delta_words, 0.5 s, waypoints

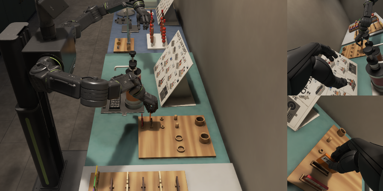R 26 862 1073, 0 100 0, 100 0 2, 0, tips 13 34 105, 20 46 105, 6 46 106, -8 34 48, -18 35 43. L -13 622 1514, 0 92 -39, -51 34 79, 54, tips 13 -6 105, 20 -73 105, 6 -73 105, -8 -34 55, -18 -33 50. Base. Camera 957, 0 58 81, 100 1 0

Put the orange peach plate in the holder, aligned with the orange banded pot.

R left 66 up 11 away 29 tipnear 1 tipright 1t502518493i498491496m498489494r500501499l500500500 L right 0 open 1t500500500i500500500m500500500r500500500l500500500 B500500500
